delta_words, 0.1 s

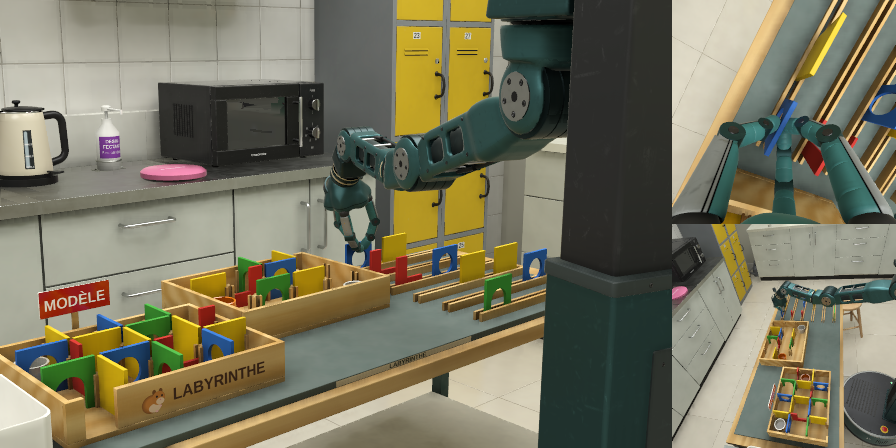R 50 407 1748, 24 94 22, 67 0 -74, 2, tips 0 -14 153, 6 4 151, -6 4 152. Base. Camera 486, 0 20 98, 100 0 0

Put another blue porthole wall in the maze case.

R up 11 open 2t500518490i482490487m518490487 B500500500
